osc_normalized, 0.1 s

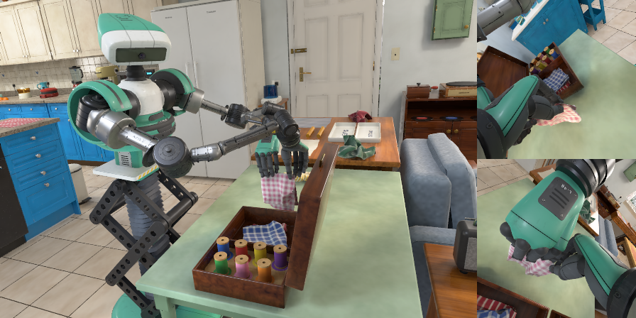R 572 19 154, 0 -1 -100, 0 100 -1, 1, tips 15 36 125, 22 51 126, 3 52 126, -13 47 122, -27 49 109. L 482 17 150, 2 0 -100, -1 100 0, 0, tips 15 -37 126, 21 -50 125, 3 -48 126, -13 -47 122, -28 -49 109. Base. Camera 810 -987 564, -37 87 -32, 93 36 -9

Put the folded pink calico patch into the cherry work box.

[-0.001, -0.032, -0.013, 0.000, 0.000, 0.000, 1.00, 0.000, 0.000, 0.000, 0.000, 0.000, 0.000, 0.000, 0.000, 0.000, 0.000, 0.000, 0.000, 0.000, 0.000, 0.000, -0.002, -0.026, -0.013, 0.000, 0.000, 0.000, 1.00, 0.000, 0.000, 0.000, 0.000, 0.000, 0.000, 0.000, 0.000, 0.000, 0.000, 0.000, 0.000, 0.000, 0.000, 0.000, 0.000, 0.000, 0.000]
